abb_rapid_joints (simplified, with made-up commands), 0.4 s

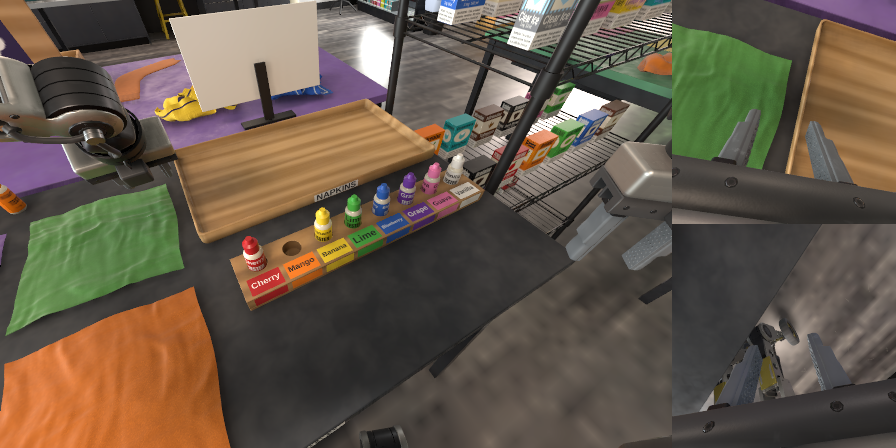R joints 113 93 -95 137 -78 103 -115, 266 -338 167, 0 0 -100, -35 -94 0, 49. L joints 112 44 -120 108 -116 71 -86, 536 246 128, 52 24 -82, 41 -91 0, 49. Torso joints 355. Base. Head -8 48. Camera 118 -11 427, 66 -9 -74, -14 -99 0
T_ROB_R: MoveAbsJ [112.7,93.5,-95.3,136.7,-78.3,102.6,-115.2], v10, fine, tool0;
T_ROB_R: g_MoveTo 49.0;
T_ROB_L: MoveAbsJ [112.1,44.4,-120.2,107.7,-115.9,70.6,-86.1], v10, fine, tool0;
T_ROB_L: g_MoveTo 48.8;
Set_torso [355.4];
Set_base [0.0,0.0,0.0];
Set_head [-7.9,48.0];

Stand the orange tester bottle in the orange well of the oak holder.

T_ROB_R: MoveAbsJ [112.7,93.4,-95.3,136.7,-78.2,102.7,-115.1], v10, fine, tool0;
T_ROB_L: MoveAbsJ [111.8,54.3,-122.0,102.4,-116.6,64.8,-98.0], v300, fine, tool0;
T_ROB_L: g_MoveTo 51.8;
Set_head [-8.1,47.9];
